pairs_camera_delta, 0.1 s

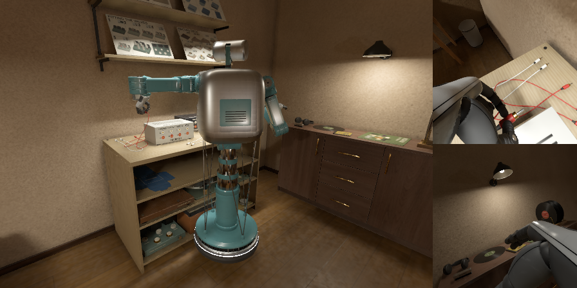R 515 -289 1799, 32 13 94, 93 -22 -28, 96, tips 15 -12 123, 21 106 124, 4 106 125. L -490 -215 1498, 16 63 76, 66 -64 39, 2, tips 18 -34 107, 20 -56 108, 6 -45 62. Base. Camera 1276, 1 -96 -29

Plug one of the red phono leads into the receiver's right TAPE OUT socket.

R: position x=+1 y=+0 z=+0 rotation rx=+0.0 ry=+0.0 rz=+0.1 | L: position x=+1 y=-1 z=-1 rotation rx=+0.0 ry=+0.0 rz=+0.1 grip=-2 thumb thumb_x=+2 thumb_y=-8 thumb_z=-4 index index_x=+1 index_y=+8 index_z=-5 middle middle_x=+0 middle_y=+0 middle_z=+0 | base forward=-9 left=-17 turn_left=+0.0
